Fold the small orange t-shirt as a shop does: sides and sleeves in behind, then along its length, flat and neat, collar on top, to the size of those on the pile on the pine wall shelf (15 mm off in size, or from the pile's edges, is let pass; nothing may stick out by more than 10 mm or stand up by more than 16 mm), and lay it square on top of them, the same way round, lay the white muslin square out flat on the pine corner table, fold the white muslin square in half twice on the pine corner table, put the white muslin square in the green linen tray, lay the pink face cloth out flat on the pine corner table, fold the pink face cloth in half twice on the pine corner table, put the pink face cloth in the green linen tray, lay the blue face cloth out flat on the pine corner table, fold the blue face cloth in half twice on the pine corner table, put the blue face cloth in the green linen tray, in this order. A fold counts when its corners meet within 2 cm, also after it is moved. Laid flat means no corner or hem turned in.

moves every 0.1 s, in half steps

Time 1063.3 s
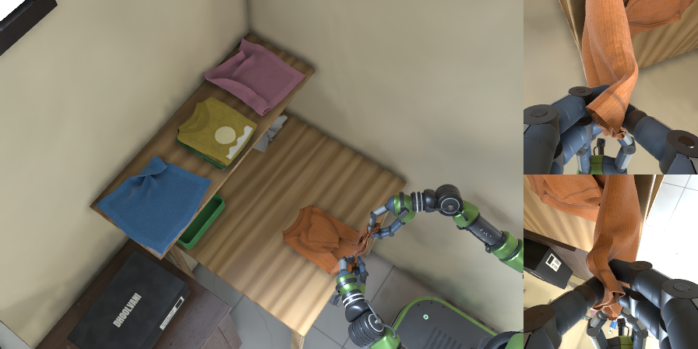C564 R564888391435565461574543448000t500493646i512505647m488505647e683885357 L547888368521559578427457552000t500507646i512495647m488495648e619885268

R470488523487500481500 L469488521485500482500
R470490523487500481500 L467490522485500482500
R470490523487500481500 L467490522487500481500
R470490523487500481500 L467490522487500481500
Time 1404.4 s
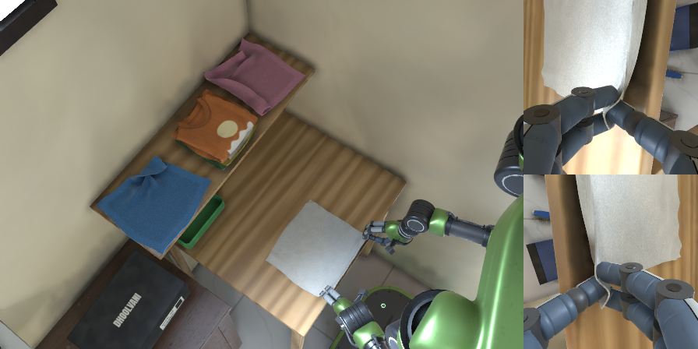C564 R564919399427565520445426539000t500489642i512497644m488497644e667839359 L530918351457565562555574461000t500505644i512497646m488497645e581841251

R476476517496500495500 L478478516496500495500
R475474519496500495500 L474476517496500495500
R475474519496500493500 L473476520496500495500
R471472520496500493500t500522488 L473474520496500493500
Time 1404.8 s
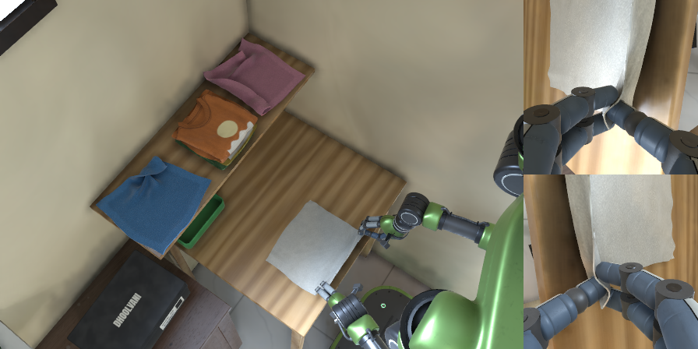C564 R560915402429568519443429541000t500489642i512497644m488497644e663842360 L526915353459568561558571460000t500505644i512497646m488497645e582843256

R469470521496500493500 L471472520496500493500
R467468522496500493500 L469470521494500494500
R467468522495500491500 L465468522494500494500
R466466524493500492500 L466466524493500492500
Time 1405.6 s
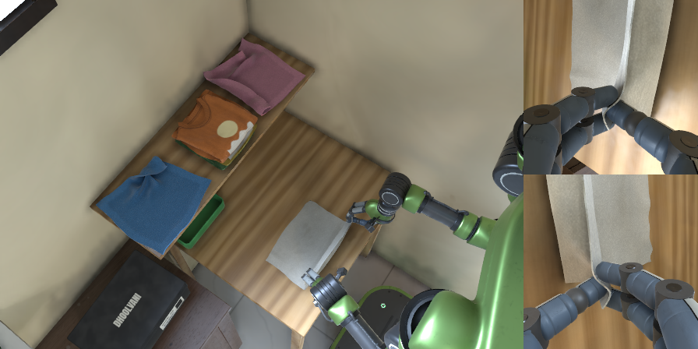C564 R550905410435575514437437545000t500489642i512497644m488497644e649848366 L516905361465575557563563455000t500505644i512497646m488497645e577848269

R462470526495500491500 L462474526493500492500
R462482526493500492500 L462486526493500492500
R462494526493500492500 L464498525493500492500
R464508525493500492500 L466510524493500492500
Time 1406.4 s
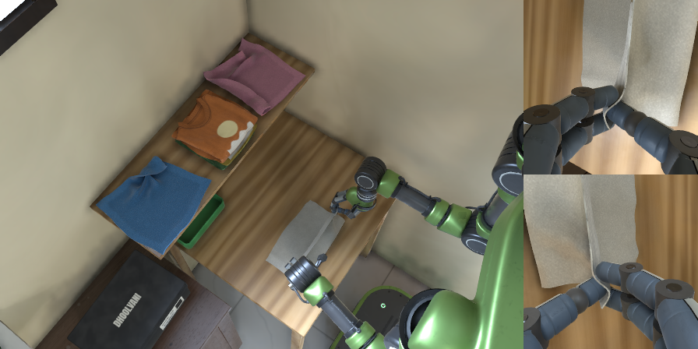C564 R538905418443581509431446549000t500489641i512497644m488497644e632851376 L504906368472581551569554451000t500505643i512497646m488497646e566851285

R471532520496500493500 L472532518494500494500
R473530520496500493500 L474530517496500493500
R475528519496500495500 L474528517496500493500
R476528517496500495500 L476526517496500493500
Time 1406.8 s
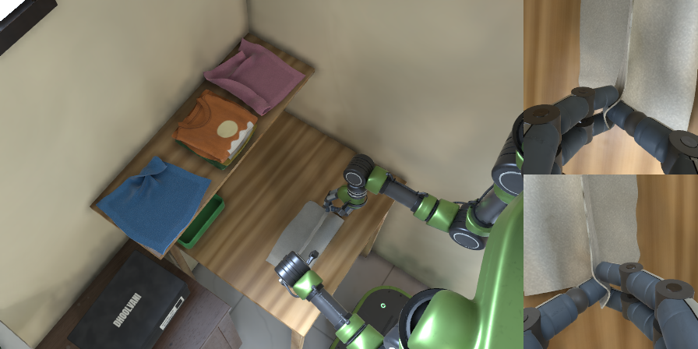C564 R534910421446584507429450550000t500489641i512497644m488497644e625852380 L500911372476584549571550450000t500505643i512497646m488497646e561852290

R478526516496500495500 L477524514496500495500
R477524514 L481524513
R481522513497500497500 L483522512
R483520512 L483520512
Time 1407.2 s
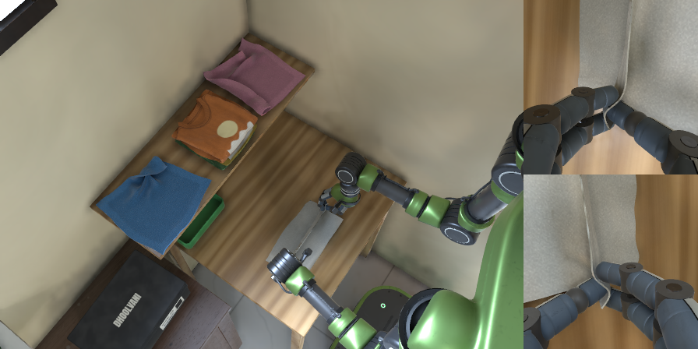C564 R530915423448585505428453551000t500489641i512497644m488497644e619851383 L497915374478585548572547449000t500505643i512497646m488497646e557851295

R485518511 L484518510
R484516510 L486516509
R486514509 L488514508
R488514508 L488512508
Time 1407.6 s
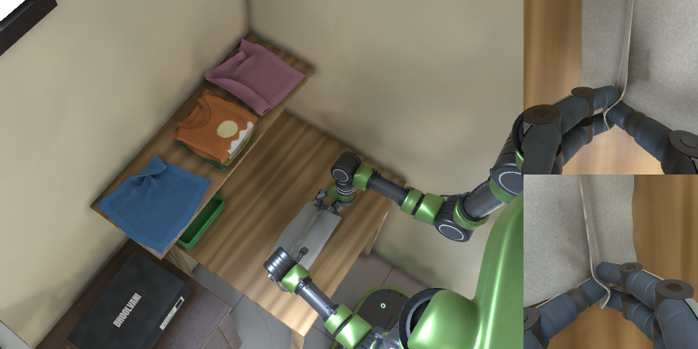C564 R527918425448585505428453551000t500489641i512497644m488497644e616851386 L494918376478585548572547449000t500505643i512497646m488497646e554851297

R490512508 L489512506
R490512508 L489512506
R491512505 L491512505
L493508504
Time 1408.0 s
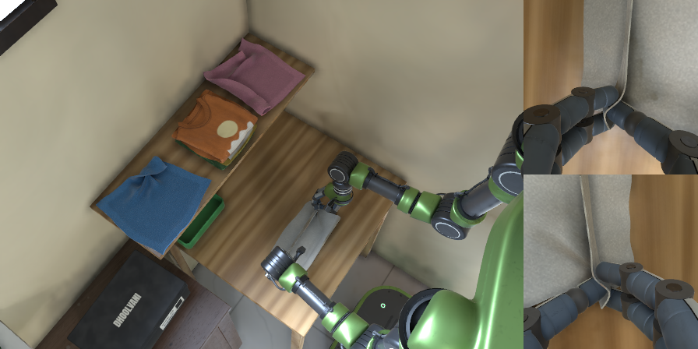C564 R526920427448585505428453551000t500489641i512497644m488497644e614851387 L492920377478585548572547449000t500505643i512497646m488497646e552851299

hold
hold
R500498500
hold
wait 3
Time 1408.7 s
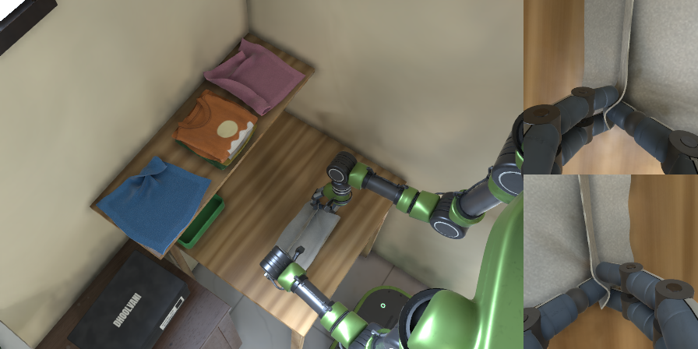C564 R525920427448585505428453551000t500489641i512497644m488497644e613851387 L492921377478585548572547449000t500505643i512497646m488497646e552851299

R504498499 L503498497
hold
hold
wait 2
R498500501 L498500501
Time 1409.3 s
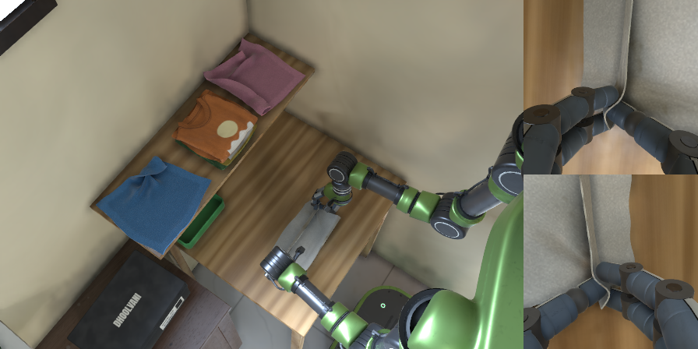C564 R525920427448585505428453551000t500489641i512497644m488497644e614851387 L492921377478585548572547449000t500505643i512497646m488497646e552851299

R494502502 L494502502
R491504505 L491504505
R491506505 L489504506
R491506505 L489506506
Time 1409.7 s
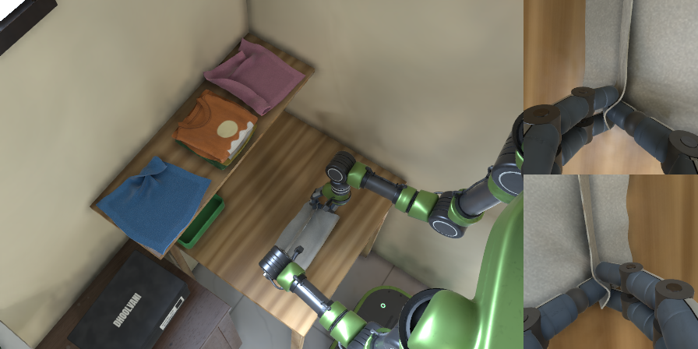C564 R524921427448585505428453551000t500489641i512497644m488497644e612850388 L491922378478585548572547449000t500505643i512497646m488497646e551851300

R493506504 L491504505
R495504504
L498502501
hold
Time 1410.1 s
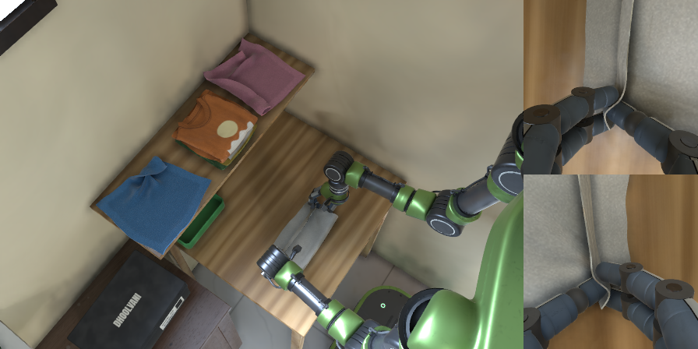C564 R523922428448585505428453551000t500489641i512497644m488497644e611850389 L490922379478585548572547449000t500505643i512497646m488497646e550850301

hold
hold
R498496501t500518490i500486491m500486490 L498496501t500477485i500518489m500518489
R497494503t500505498i500503499m500503498 L495494504t500495495i500502496m500501496
R495492504t500488503i500518502m500521502 L491492505t500516501i500482500m500482500
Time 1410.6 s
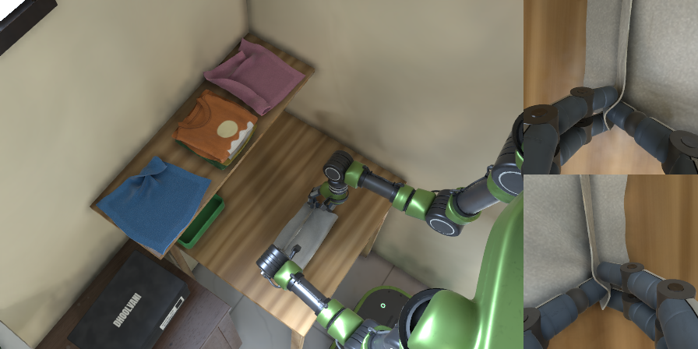C564 R522921429448585505428453551000t500490641i512499644m488499644e611850389 L489922379478585548572547449000t500505642i512496645m488496645e549850302

R495492504t500481504i500524502m500527502 L491492505t500524502i500478501m500479501
R495492504t500478504i500530502m500530502 L491490505t500528503i500473502m500474502
R495492504t500488502i500520501m500518501 L491490505t500516502i500484502m500484502
R497494503t500493502i500511501m500508501 L493494504t500512502i500493501m500493501
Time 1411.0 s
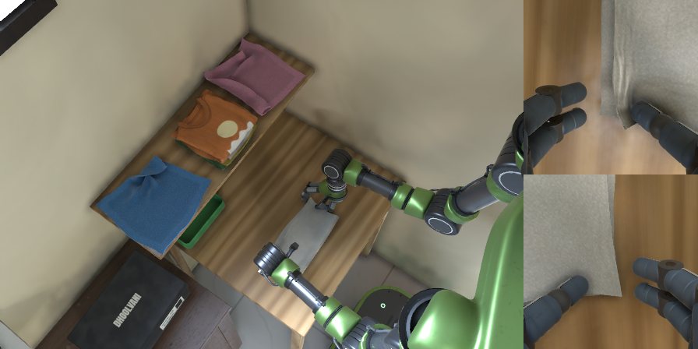C564 R521920429448585505428453551038t500473645i512527646m488528646e610850390 L487920380478585548572547449037t500526644i512471647m488472647e548850303

R497496503t500495501i500503500 L493496504t500509502
R495496504t500495501 L492494507t500508502i500501500
R495494504 L492494507t500507501
R493494504 L492496507
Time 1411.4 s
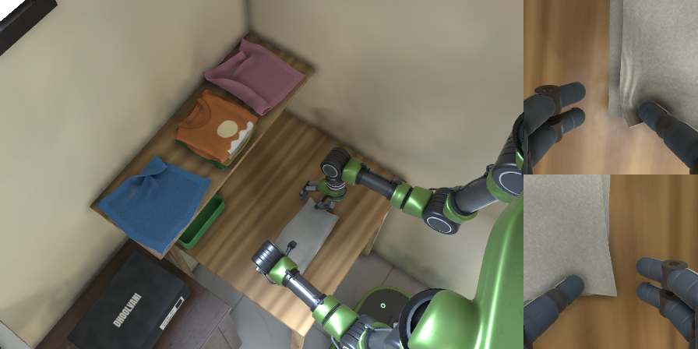C564 R521919430448585505428453551042t500469646i512528646m488528647e609850390 L486919381478585547572547449043t500532646i512472647m488472647e547850304

R493494504 L492496507500500500500
L493496504t500501501
R498496501t500501500
Rt500502500 Lt500498501
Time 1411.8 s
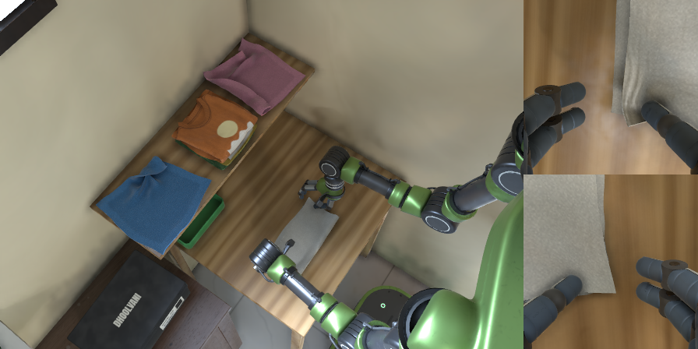C564 R520919431448585505428453551043t500468646i512528646m488528647e608849391 L485919382478585547572547449045t500534646i512472647m488472647e546849305

Rt500503500 Lt500498500
Lt500497500
Lt500497499
Lt500497499
hold
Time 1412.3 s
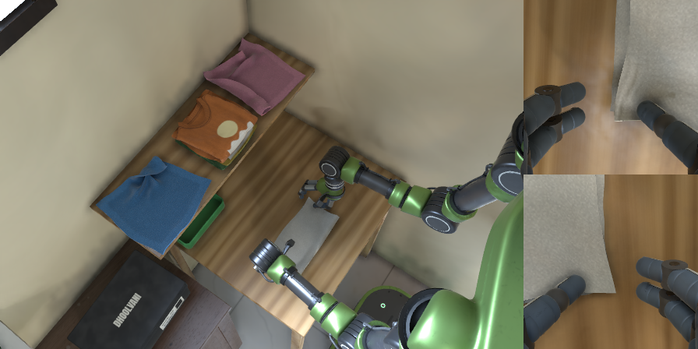C564 R520919431448585505428453551041t500471646i512528646m488528647e608849391 L485919382478585547572547449041t500530646i512472647m488472647e546849305

hold
hold
R504488499500504500500 L504488499
R504478499499508498500 L504478499
R506474498499520496500 L506474498499500498500
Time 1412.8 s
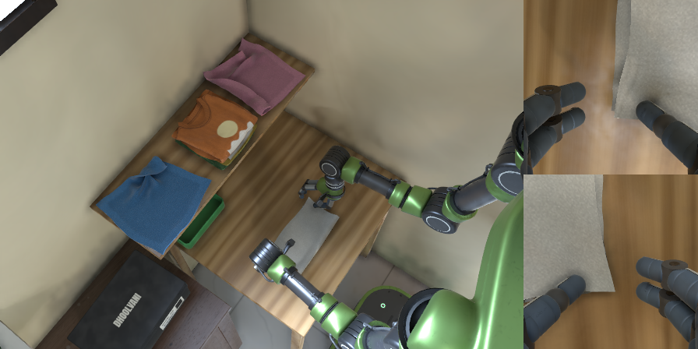C564 R520918431448586506429454552041t500471646i512528646m488528647e608850391 L485918382478585547572547449040t500529645i512472647m488472647e546849305

R506478498498528494500 L506478498
R507486496496536493500 L505486496
R507492496495538491500 L507492496497500499500
R509498497495540491500 L508496497
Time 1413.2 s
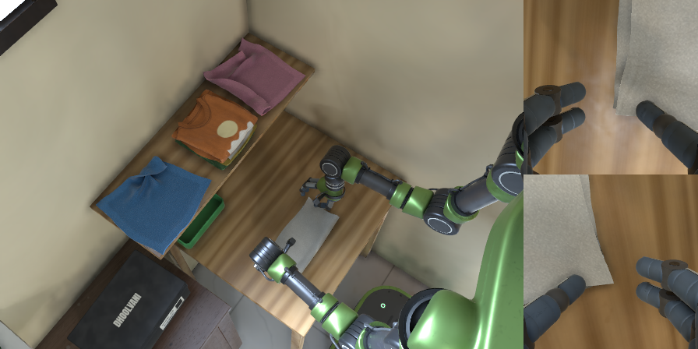C564 R521915431452587512435456563041t500471646i512528646m488528647e609850390 L486915382479586547572546449040t500529645i512472647m488472647e546849304

R509500497495542491500 L508498497
R509500497495542491500 L508498497499500498500
R509500495496542493500 L507500496
R511500494496540493500 L507498496499500498500
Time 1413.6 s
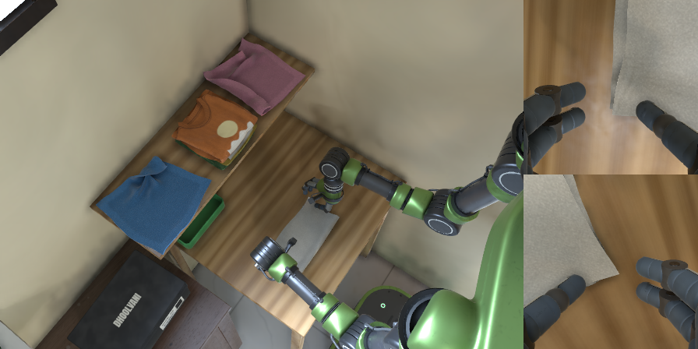C564 R522915430461590520451462578041t500471646i512528646m488528647e609850389 L487915381479586546573545448040t500529645i512472647m488472647e547850304

R511500494495540491500 L507500496499500498500
R511500494495540491500 L508498497499500498500
R511500494495540491500 L508500497499500498500
R511500494495540491500 L508500497499500498500
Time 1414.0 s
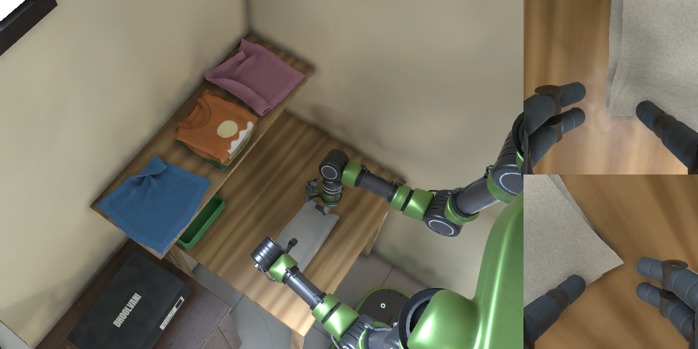C564 R524916430470592525468466588041t500471646i512528646m488528647e610850389 L488915381480587546573544448040t500529645i512472647m488472647e547850304

R511500494495540491500 L508500497497500499500
R511500494495540491500 L509498497497500499500
R511500494496542493500 L509498497
R512500492496542493500 L507498496499500496500
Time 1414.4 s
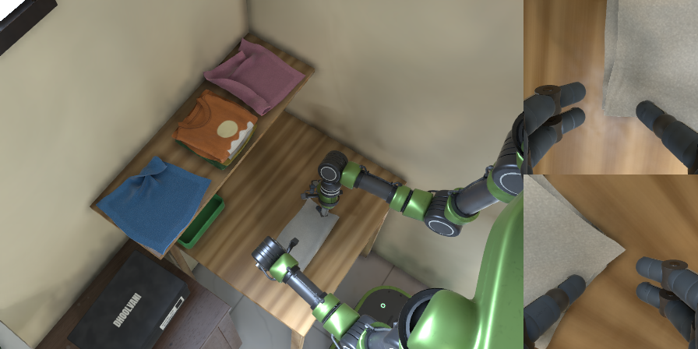C564 R525916429481594528487469594041t500471646i512528646m488528647e609850389 L489915381481587545574543448040t500529645i512472647m488472647e547850304

R512500492496542493500 L507500496
R512500492495540491500 L507500496
R510500492495540491500 L508500497499500498500
R512498492495540491500 L508500497
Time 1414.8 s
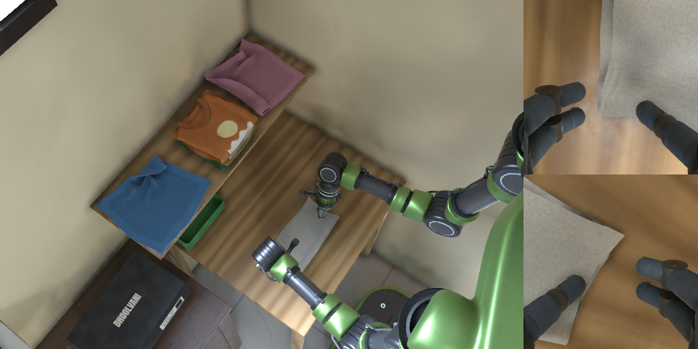C564 R527916428491595529507472596041t500471646i512528646m488528647e609850388 L490915380482588544574542447040t500529645i512472647m488472647e547850304

R512498492495540491500 L508498497497500499500
R512498492495540491500 L509498497
R511500490495540491500 L509500497497500499500
R511506490495542491500 L509506497499500498500
